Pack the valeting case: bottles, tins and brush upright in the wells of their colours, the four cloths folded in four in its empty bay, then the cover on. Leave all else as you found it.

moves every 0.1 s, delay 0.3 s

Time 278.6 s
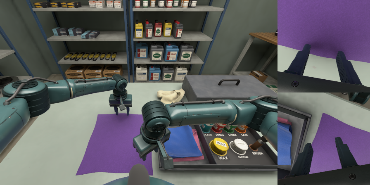C540 R508614298500600500412500452044e581564305 L478630360500600500400500499050e427554308 E500540

R471511497500517500500
R471511497500517501500
R473510497500515501500
R476510497500513500500
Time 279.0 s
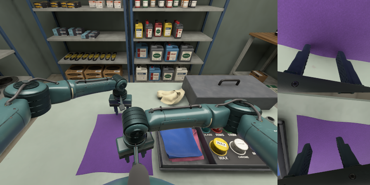C540 R495619296500600500403500475048e567570306 L478630360500600500400500499050e427554308 E500540

R481510498500510500500
R486511499500505501503
R488512500500502501500
R490513500
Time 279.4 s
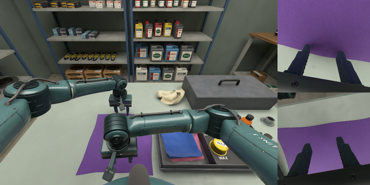C540 R484623295500600500400500496048e557574304 L478630360500600500400500499050e427554308 E500540

R491512500
R493511500
R495506500
R498502500
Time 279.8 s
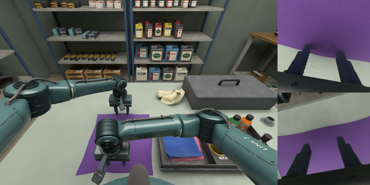C540 R479629295500600500400500500051e553577303 L478630360500600500400500499050e427554308 E500540

R500500500
hold
hold
R501504499 L501504500
